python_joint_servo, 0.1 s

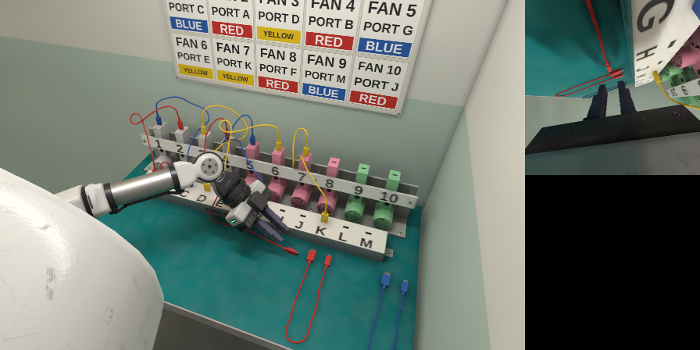R joints -70 73 96 111 68 59 67, 684 -79 63, 2 -77 -64, 99 -8 12, 21. Torso joints 644. Base. Camera 186 -261 691, 69 31 -65, 40 -92 -1
arm.servo_j([-1.218, 1.267, 1.679, 1.941, 1.184, 1.023, 1.167])
arm.gripper.move(0.021)
torso.move(0.644)
base.move(0.000, 0.000, 0.000)

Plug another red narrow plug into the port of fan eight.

arm.servo_j([-1.194, 1.297, 1.721, 1.978, 1.283, 0.961, 1.104])
